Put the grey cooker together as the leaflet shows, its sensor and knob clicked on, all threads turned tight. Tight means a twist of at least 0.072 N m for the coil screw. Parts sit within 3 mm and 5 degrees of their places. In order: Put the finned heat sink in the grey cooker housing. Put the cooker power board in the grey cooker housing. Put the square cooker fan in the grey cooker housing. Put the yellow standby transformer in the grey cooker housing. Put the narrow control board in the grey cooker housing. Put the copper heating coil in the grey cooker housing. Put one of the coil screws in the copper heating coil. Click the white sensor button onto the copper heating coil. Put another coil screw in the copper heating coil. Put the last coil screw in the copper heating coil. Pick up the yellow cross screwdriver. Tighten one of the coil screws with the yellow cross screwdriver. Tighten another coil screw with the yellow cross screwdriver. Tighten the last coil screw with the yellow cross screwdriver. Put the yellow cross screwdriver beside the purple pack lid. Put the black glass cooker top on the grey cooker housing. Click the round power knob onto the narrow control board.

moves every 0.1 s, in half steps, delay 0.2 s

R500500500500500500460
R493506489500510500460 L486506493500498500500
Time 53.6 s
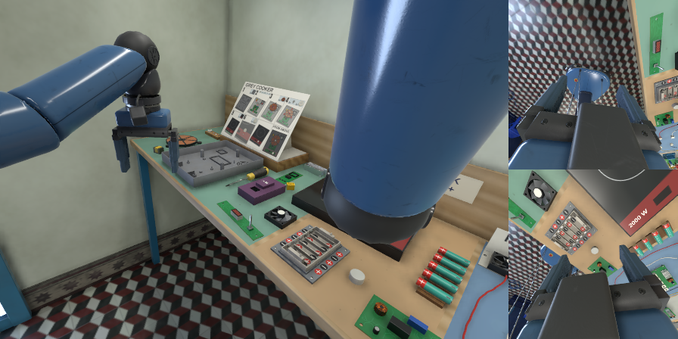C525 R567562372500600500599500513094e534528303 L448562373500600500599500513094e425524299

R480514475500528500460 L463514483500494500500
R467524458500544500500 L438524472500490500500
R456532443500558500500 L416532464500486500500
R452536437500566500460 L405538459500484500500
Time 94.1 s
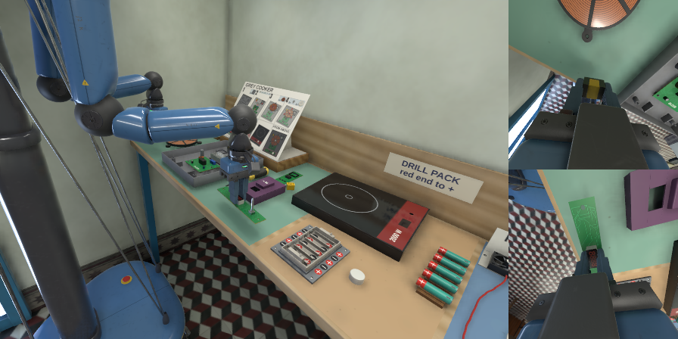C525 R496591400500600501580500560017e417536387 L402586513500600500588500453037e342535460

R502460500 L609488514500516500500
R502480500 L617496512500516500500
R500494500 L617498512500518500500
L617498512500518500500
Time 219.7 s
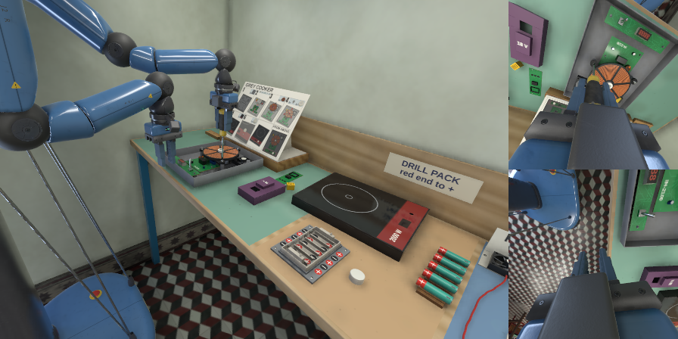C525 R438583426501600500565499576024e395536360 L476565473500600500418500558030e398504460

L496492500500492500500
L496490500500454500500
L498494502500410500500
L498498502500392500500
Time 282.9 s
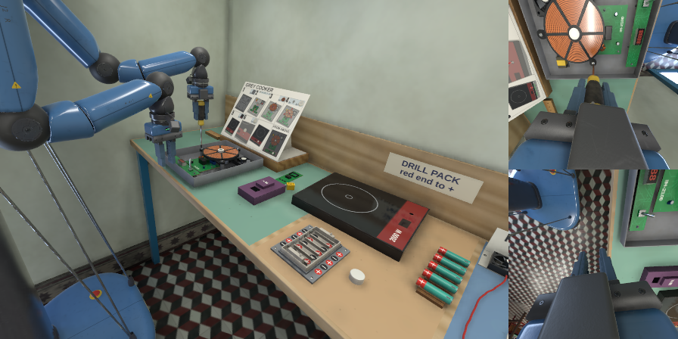C525 R438583426500600500565499576024e395536360 L449565503500600500433500426030e377519471

L498500498500386500500
L498500496500388500500
L500500496500388500500
L500500498500388500500
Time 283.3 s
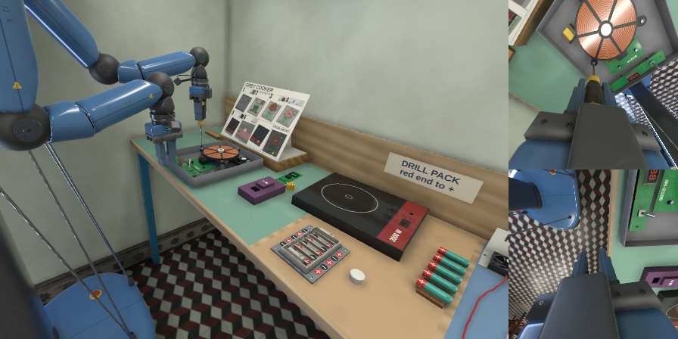C525 R438583426500600500565500576024e395536360 L449565503500600500502500400030e377520470

L500498500498388500500
L500498500498386500500
L502500498500386500500
L502500496502388500500
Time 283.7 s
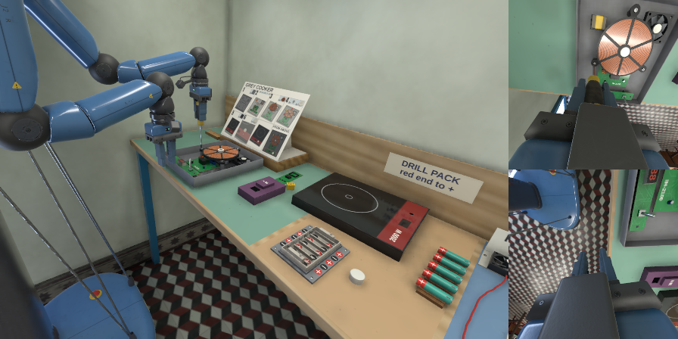C525 R438583426500600500565500576024e395536360 L449565503500600500577500436030e377520470

L500500498500388498500
L500500500500388498500
L502500500500386500500
L502500500500386500500
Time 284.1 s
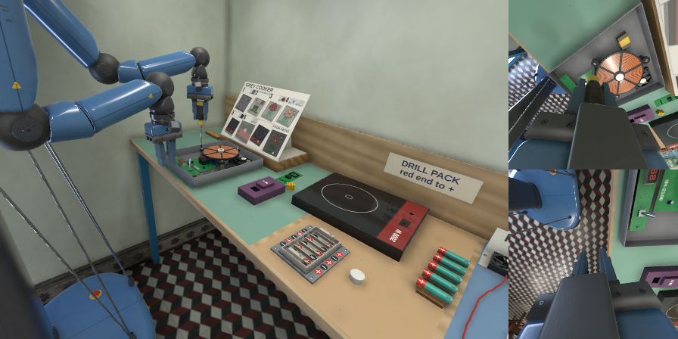C525 R438583426500600500565500576024e395536360 L449565502500600500597500526030e377520470

L504500502500388500500
L504500502500396500500
L498504500500434498500
L496508498502480498500
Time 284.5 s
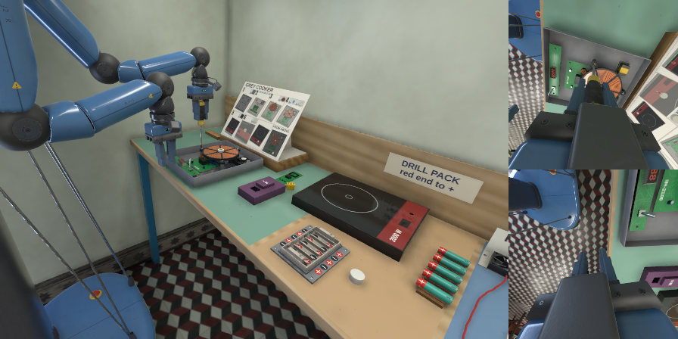C525 R438583426500600500565500576024e395536360 L450565503500600499545501589030e378519471

L498510500500520500500
L498510500500548502500
L498510500500578502500
L498512500500600502500
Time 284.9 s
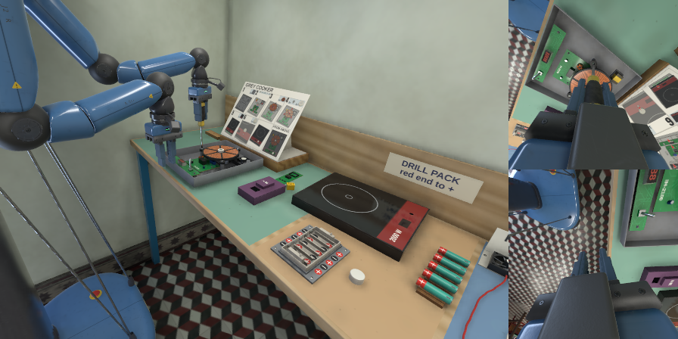C525 R438582426501600500565499576024e395536360 L449566503501600500552499586030e377519470

L496512500500610502500
L496512500500612502500
L496512500500612502500
L496512500500614502500
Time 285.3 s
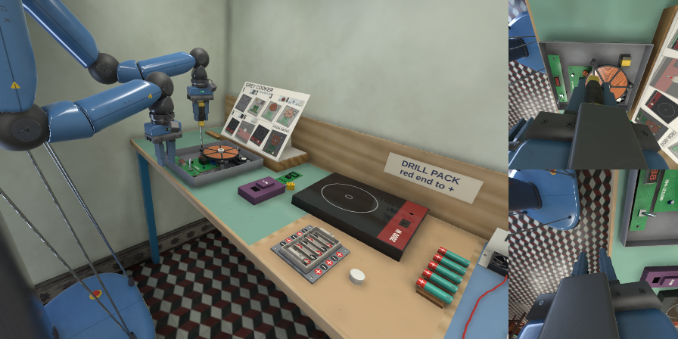C525 R438583426500600500565499576024e395536360 L449566502501600500594499534030e377520470

L496512502500614502500
L496512502500612502500
L496512502500612502500
L496512502500612502500
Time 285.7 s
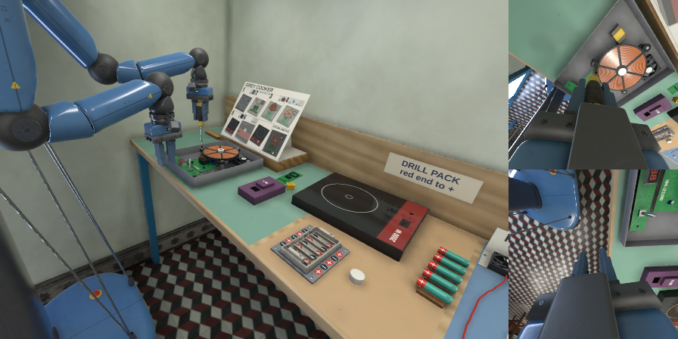C525 R438583426501600500565499576024e395536360 L449566503501600500588499453030e377520470

L496512504500612502500
L496512500502612502500
L496512502502612502500
L500512500502614504500
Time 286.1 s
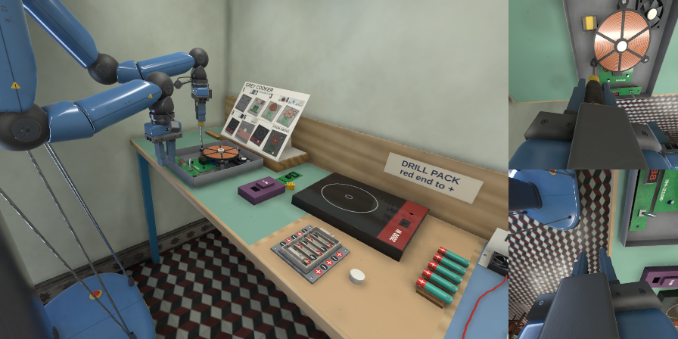C525 R438583426501600500565499576024e395536360 L449566503502600500524499403030e376520470

L500512504500614504500
L498512504500612502500
L498512502500612502500
L498512500502604502500
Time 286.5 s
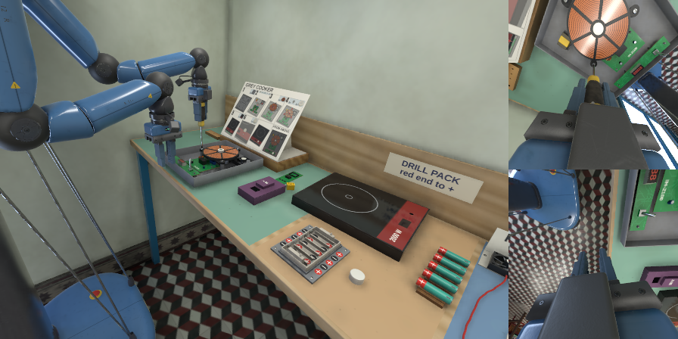C525 R438583426501600500565499576024e395536360 L449566503501600500436500424030e377519471

L498512500502566502500
L498512502500526502500
hold
hold
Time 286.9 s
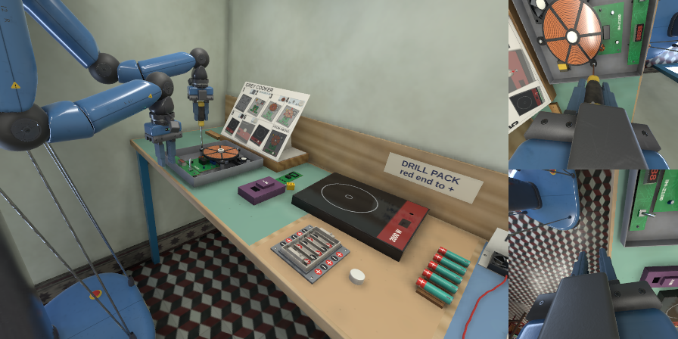C525 R438583426501600500565499576024e395536360 L449566503501600500407501463030e377519471

L498512502500542502500
L498512500502582502500
L500512500502596502500
L500512502500592502500
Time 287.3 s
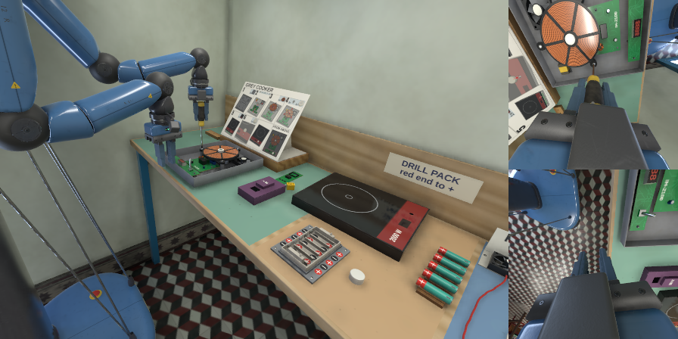C525 R438583426501600500565499576024e395536360 L449566503501600500400501491030e377519471

L496512502500560500500
L496512502500524500500
hold
hold
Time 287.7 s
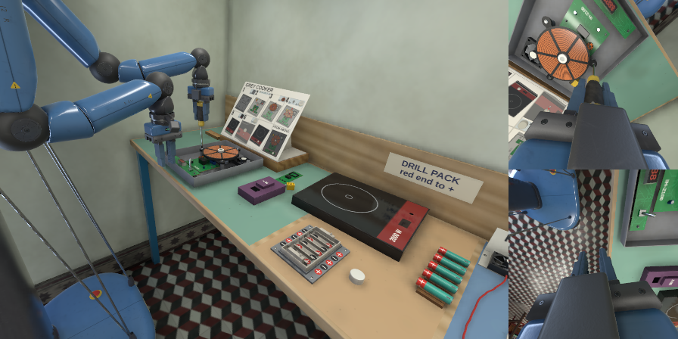C525 R438583426500600500565499576024e395536360 L449566503501600500405501532030e377519471

L500512500502532502500
L500512500502554502500
L500512498502542502500
L498512500
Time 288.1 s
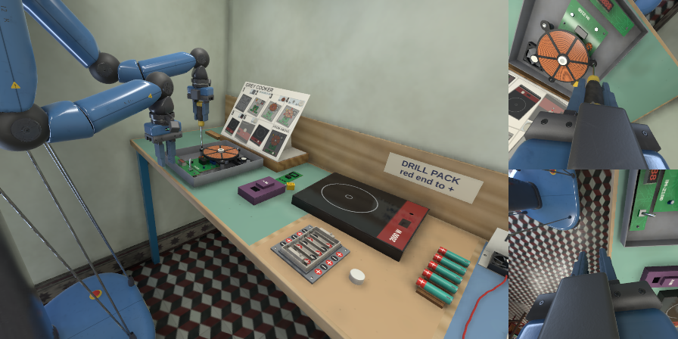C525 R438583426501600500565499576024e395536360 L450566503501600500413501549030e378519471

L496508502500500500500
L496504502500492500500
L498498502500492502500
L500492500
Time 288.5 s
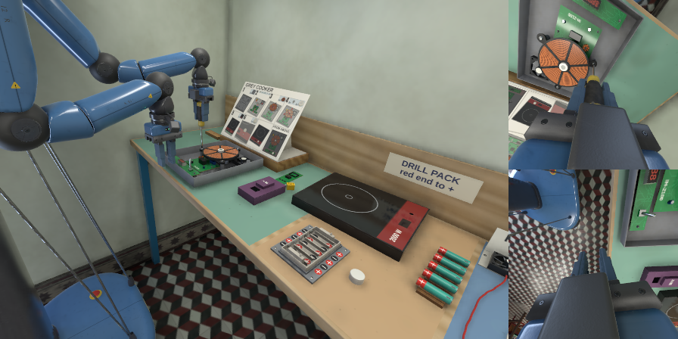C525 R438583426500600500565499576024e395536360 L449566503501600500415501553030e377520471

L500490500
L498494500
hold
hold
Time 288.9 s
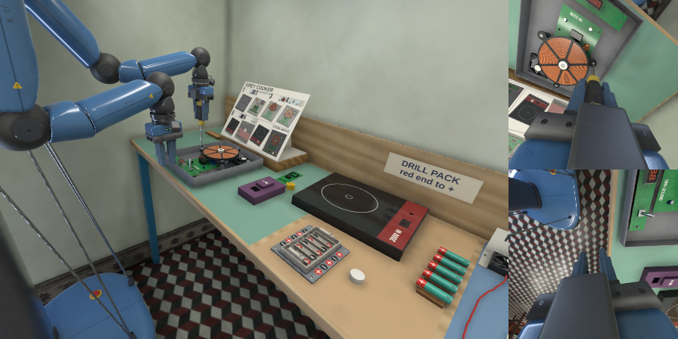C525 R438583426500600500565500576024e395536360 L449565503500600500414500550030e378519471

L480480493505500488500
L461460483510498477500
L448450474510494473500
L442450466508488472500
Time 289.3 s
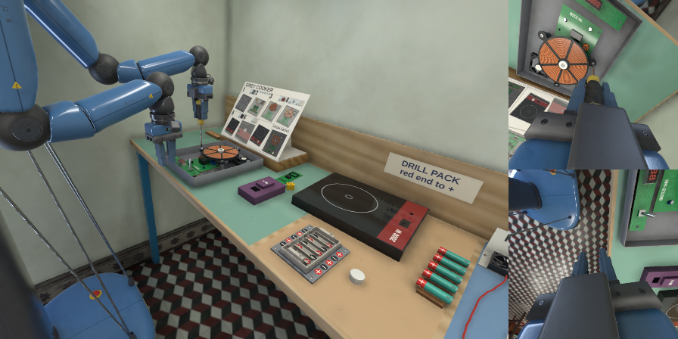C525 R438583427500600500565500576024e395536360 L446561502509600504414506550030e370524467

L454466465497474482500
L472486470482462493500
L490500473474454502500
L496508476470450506500
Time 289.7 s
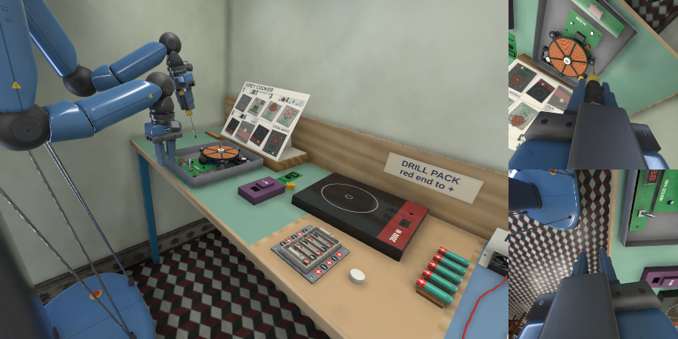C525 R437582426501600500565499576024e395536360 L436553495522597505407519533030e358531462

L496510476468448506500
L494506474468448506500
L492504473468448506500
L492504473468448504500
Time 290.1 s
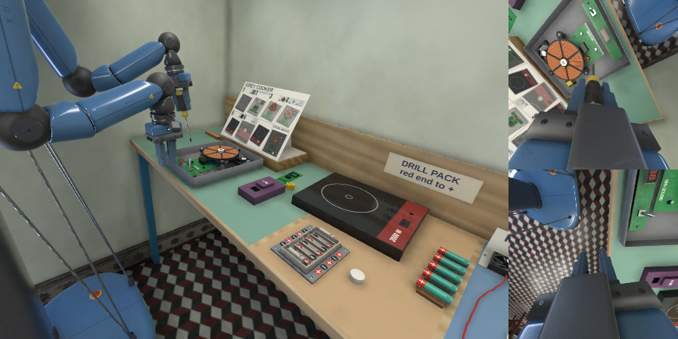C525 R438583426500600500565500576024e395536360 L435555489519598489402517490030e358530463

L496504472470450506500
L498506472470450506500
L498506476468448506500
L498504476468448506500
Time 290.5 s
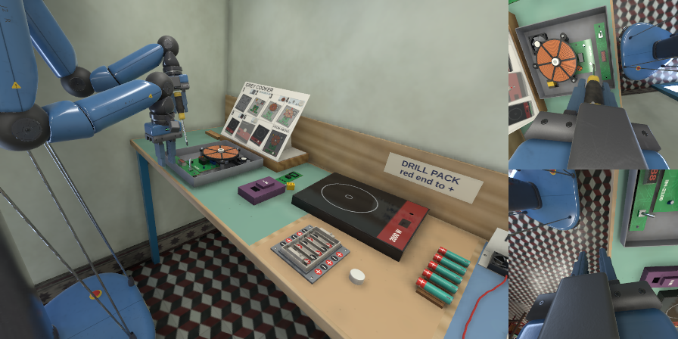C525 R438583426500600500565499576024e395536360 L434556483522594474413506451030e356531463

L498504476468448506500
L496504474470448504500
L496504474470448504500
R500498502502500500500 L500504476468450506500
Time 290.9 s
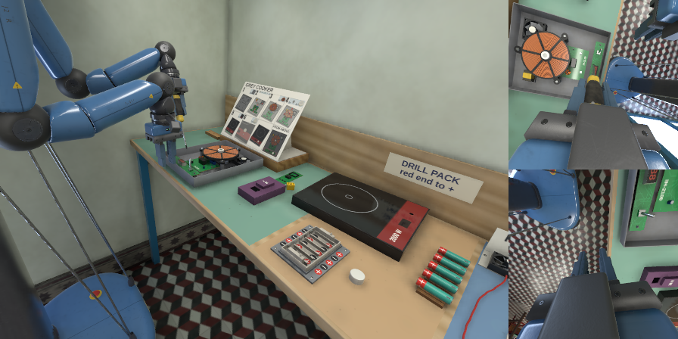C525 R438583426500600500565500576024e395536360 L433557478531587462440488421030e350533461

R503486516514500505500 L500504478468450506500
R506472534527500512500 L500504478468448506500
R511460551541500517500 L500504478468448506500
R512452561549500519503 L500502478470448506500
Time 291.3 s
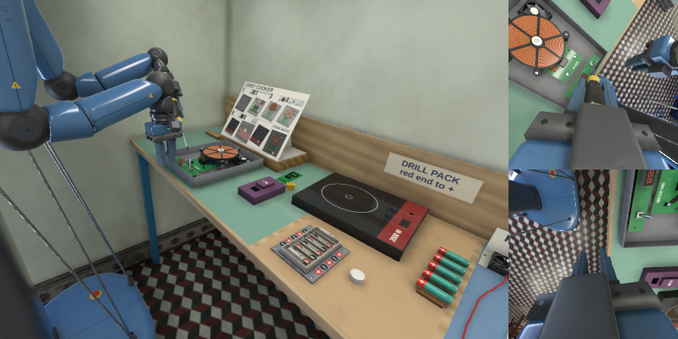C525 R438581429498600507565496576024e395536360 L433558473542580457470468410030e343535457

R512446565553500522500 L499504480470450506500
R512444563553500522500 L499504482472454504500
R512446563551500522500 L499504486474460504500
R510452563547500519500 L497504488478466502500
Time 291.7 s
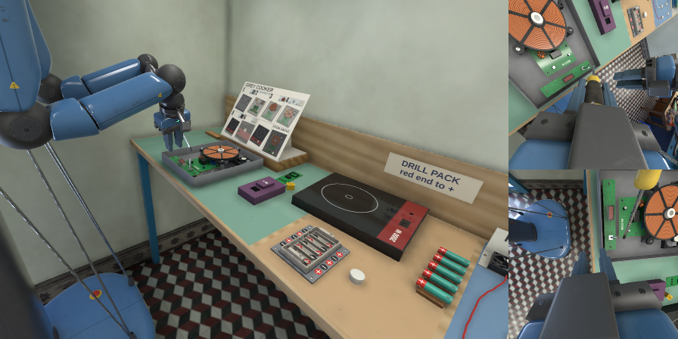C525 R441570442483589542567479571024e395536363 L433559469556572458506446416030e334536452

R502474556535500514500 L501502492484474503500
R495498550523500510500 L499500492490480501500
R489518543512500505500 L498500496494490500500
R488528535
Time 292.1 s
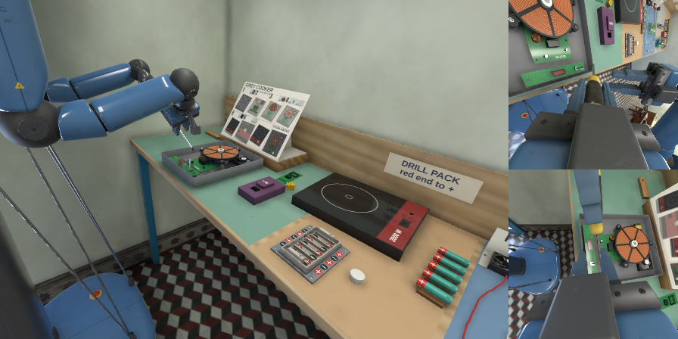C525 R442562457472568568570467563027e398536366 L433560466564567462527434430030e328537448

R488526527
R491518519500500500473
R495510510
hold
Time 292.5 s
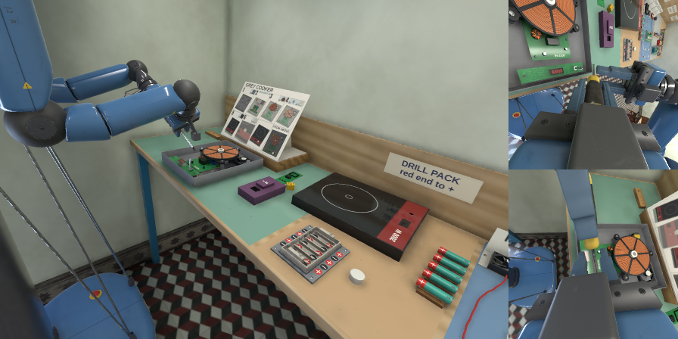C525 R439567463471567569571466562027e399537367 L433560466565566462528433431030e328537448

hold
hold
hold
R498500498500500500500
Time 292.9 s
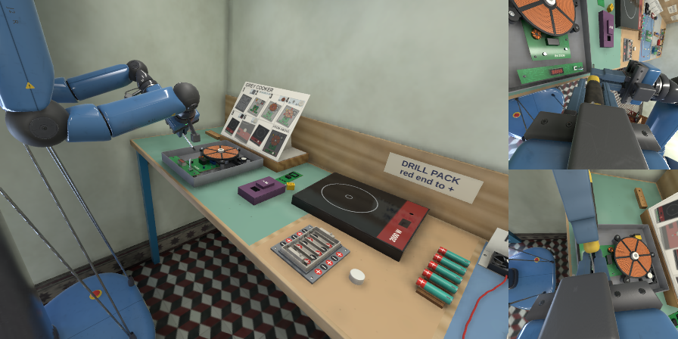C525 R439568463472567569571466562005e399537367 L433560466565566462528433431030e328537448

hold
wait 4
L500498500500498500526
hold
hold
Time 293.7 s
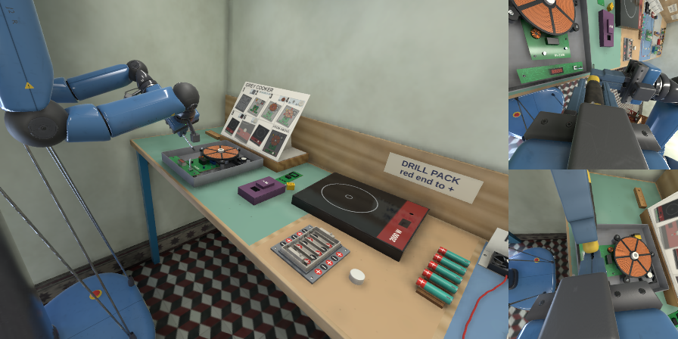C525 R439568463472567569571466562005e399537367 L433560466565566462528433431030e328537448

hold
R500498500 L500500500
hold
hold
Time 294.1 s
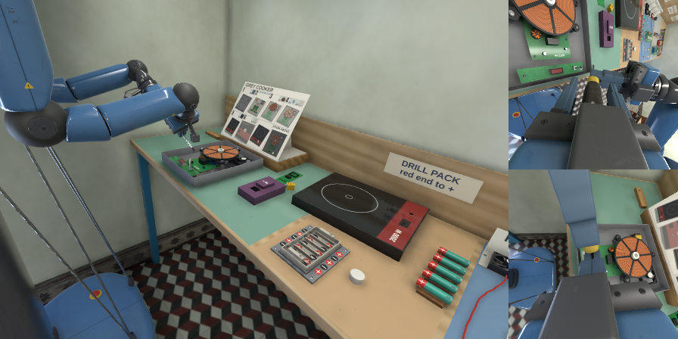C525 R439568463472567569571466562005e399537367 L433560466565566463528433431056e328537448

hold
L490490505
L471472516
L452454527502500502500
L437444536502500504500
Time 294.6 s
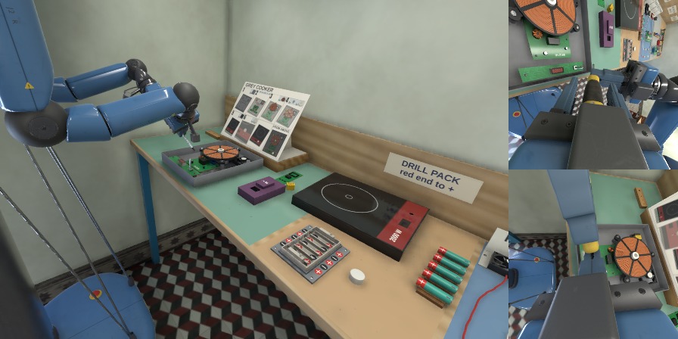C525 R439568463472567569571466562005e399537367 L429556468565566463528434431056e327536447

L431462541507500511500
L431500539514500523500
R500504500494500498500 L437542538521500538500
R502512498482500493500 L441578536527500550500
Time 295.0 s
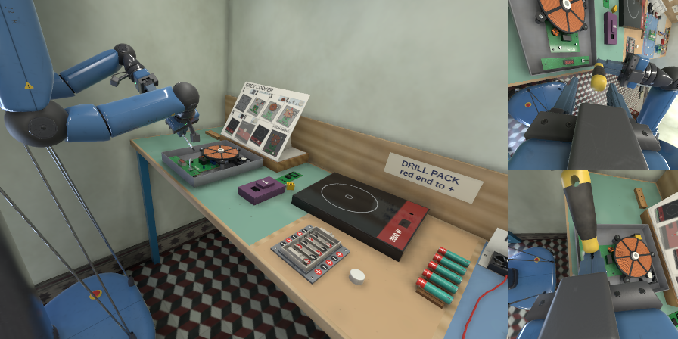C525 R439568463472567569571466562005e399537367 L414552477556577468536443426056e326536446

R504520494471500488500 L442598534532500556500
R505528492461500483500 L442604534534500558500
R503532490453500481500 L446594532530500554500
R503532488451500481500 L452578529527500546500
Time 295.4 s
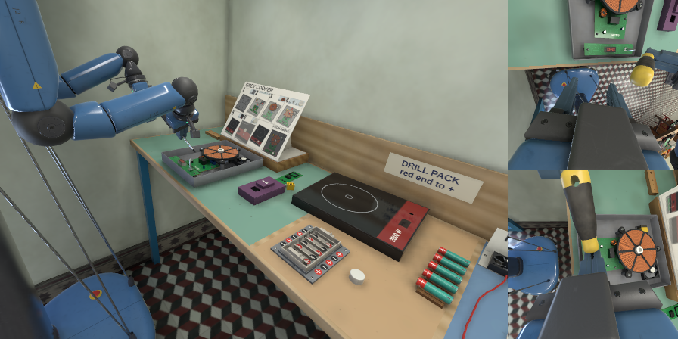C525 R440573462478582554568473568005e402536370 L403570483524596486551476418056e326536447

R505530488451500481500 L467554520520500531500
R505528488453500481500 L485524509509500515500
R505524488457500483500
R505518490463500485500
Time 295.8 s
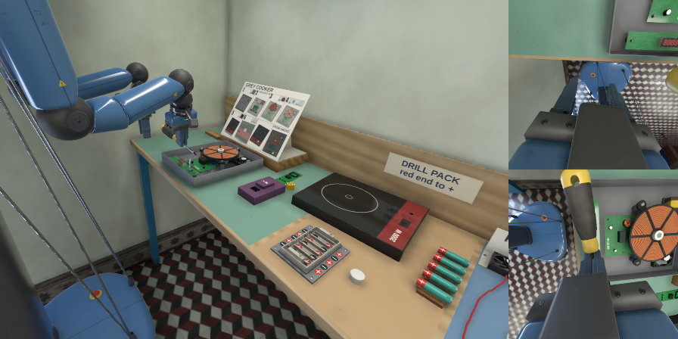C525 R441580459494599516565492575005e406535379 L396582488500600500554500416056e328537448

R493512479473500488500
R477504458
R461500433 L509500491500508500460
R446500412 L524500478500524500460
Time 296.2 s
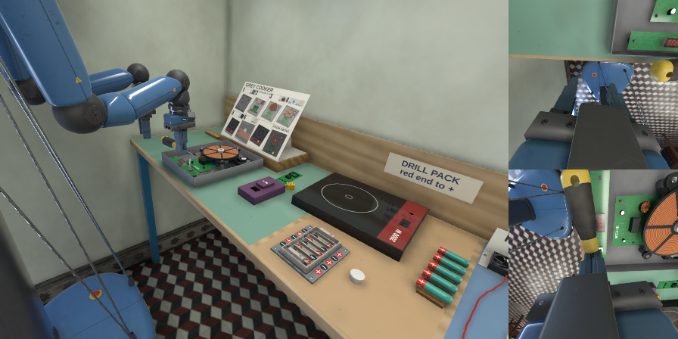C525 R439583455501600500565500576005e406535382 L396582488500600500554500416056e328537448

R439500402 L543498465500540500460
R439500400 L559498456500554500466
R442500408 L568500451500562500500
R449500420 L572500451500564500500
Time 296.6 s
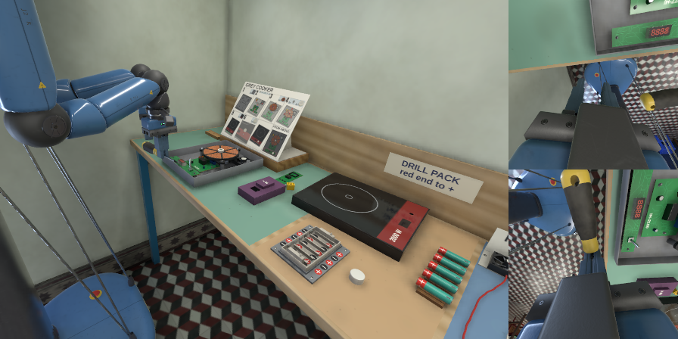C525 R426583434501600501565499576005e397536360 L404582481499600500528501404019e332536450

R459500433 L572500451500566500500
R466500447 L570500449498566500500
R478500464 L568500449498564500500
R491500485 L568500451498562498500
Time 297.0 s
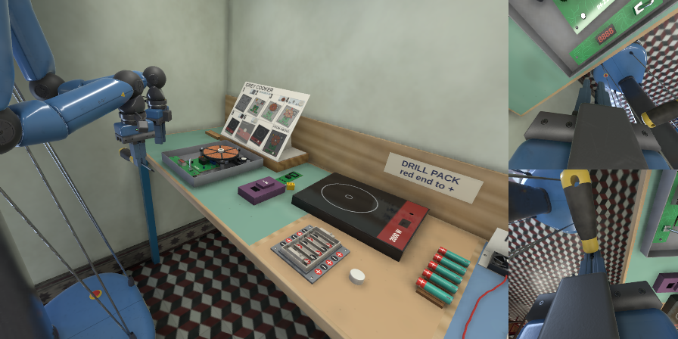C525 R416583418501600500565499576005e392533343 L422583468499600501473500404013e343535452

L561504454498558498500
L553514462500552500500
L540520471500542500500
L532520478500534500500
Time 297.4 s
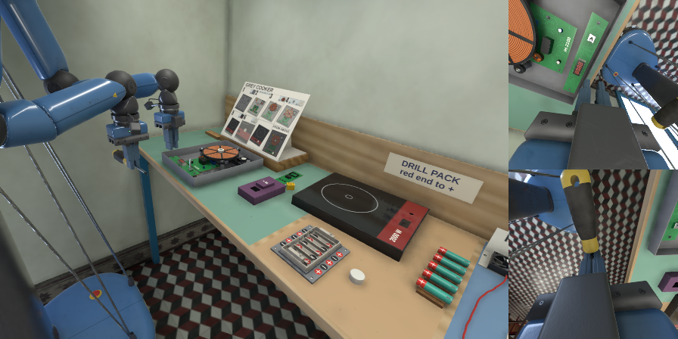C525 R416583417500600500565499576005e391532341 L433584460499600501439500421013e355533451

L519516485500522500500
L507506492500510498500
L500500498
hold
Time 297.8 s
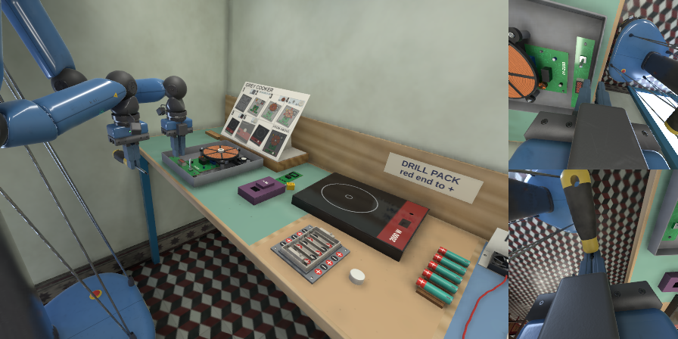C525 R416583417500600500565500576005e391532341 L438588456500600501425500433013e359531450

hold
hold
R529498488500512500500 L502516500
R560498476500524500500 L502532500498500500500
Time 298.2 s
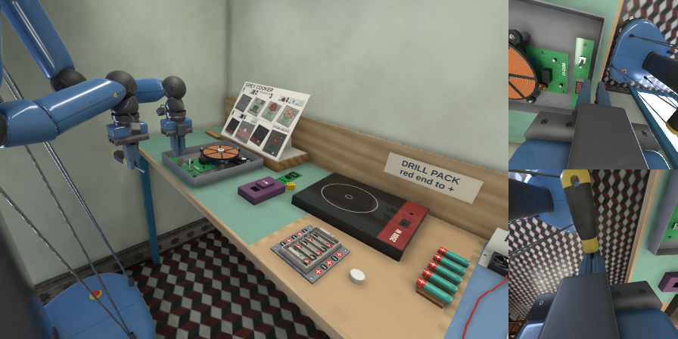C525 R416583417500600500565500576005e391532341 L438588456500600501425501433013e358532450

R586500468500534500500 L500536500
R605500463498540500500 L500532500
R613498464498544500500 L500532500
R614498470498546498500 L502532500
